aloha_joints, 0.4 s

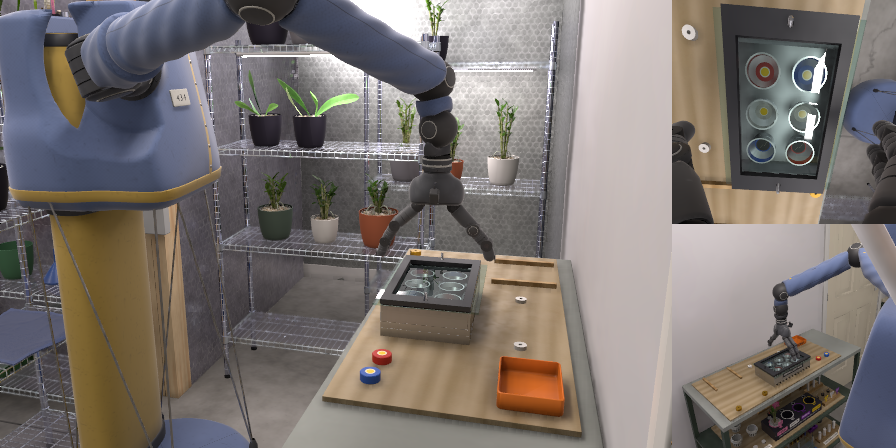R joints 108 35 -122 99 -67 11 -24, 792 -226 145, 0 0 -100, -100 5 0, 152, tips 0 -112 163, 15 110 165, -15 111 165. Torso joints 752. Base. Camera 870 -1510 551, -21 94 -26, 98 22 -1
[1.882, 0.606, -2.128, 1.737, -1.165, 0.184, -0.419, 1.00, 0.000, -0.112, 0.163, 0.015, 0.110, 0.165, -0.015, 0.111, 0.165, 0.752, 0.000, 0.000, 0.000]

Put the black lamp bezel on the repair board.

[1.829, 0.597, -2.152, 1.724, -1.114, 0.136, -0.419, 1.00, 0.000, -0.103, 0.169, 0.015, 0.101, 0.172, -0.015, 0.102, 0.171, 0.752, 0.000, 0.000, 0.000]
